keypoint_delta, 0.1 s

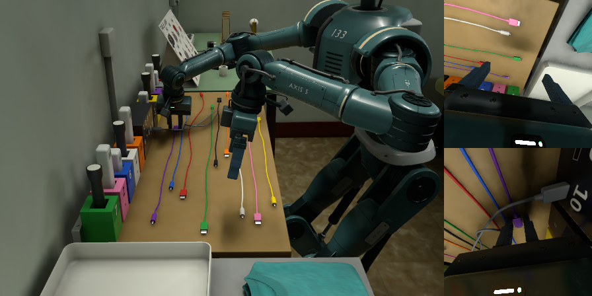R -171 623 1470, -5 94 34, -100 -5 1, 23. L 16 458 894, -21 98 1, -4 0 -100, 110. Base. Camera 638, -1 43 90, 100 2 0

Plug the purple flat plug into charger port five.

R500505500477499500523501500 L499500500501500500501500500 B500500500
